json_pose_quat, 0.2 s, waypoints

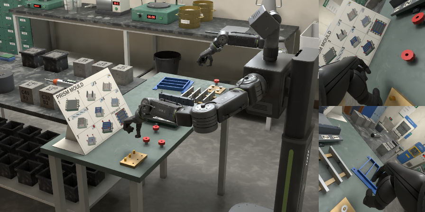R 533 -404 956, 0 0 -100, 97 26 0, 11, tips 14 23 91, 14 56 91, 6 37 63, -8 34 56, -18 32 50. L 526 417 886, 10 21 -97, -94 33 -3, 25, tips 13 -12 91, 14 -63 91, 5 -36 62, -9 -34 55, -18 -33 50. Base. Camera -427 1887 1815, 44 -80 -41, -88 -48 -1
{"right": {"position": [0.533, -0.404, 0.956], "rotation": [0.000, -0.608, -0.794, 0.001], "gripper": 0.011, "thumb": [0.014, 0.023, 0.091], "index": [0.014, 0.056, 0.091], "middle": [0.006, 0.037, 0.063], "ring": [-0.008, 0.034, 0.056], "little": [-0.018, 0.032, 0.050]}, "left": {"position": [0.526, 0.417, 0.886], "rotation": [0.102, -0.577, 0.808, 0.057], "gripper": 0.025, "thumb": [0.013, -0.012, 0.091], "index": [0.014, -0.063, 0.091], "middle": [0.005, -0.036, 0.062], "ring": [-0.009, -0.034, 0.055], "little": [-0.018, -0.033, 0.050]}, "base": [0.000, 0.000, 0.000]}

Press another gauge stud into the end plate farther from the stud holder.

{"right": {"thumb": [0.015, 0.023, 0.091], "index": [0.014, 0.055, 0.092], "middle": [0.006, 0.037, 0.062], "ring": [-0.008, 0.034, 0.055]}, "left": {"position": [0.519, 0.427, 0.876], "rotation": [0.192, -0.541, 0.812, 0.109], "gripper": 0.013, "thumb": [0.014, -0.023, 0.090], "index": [0.014, -0.058, 0.091]}}
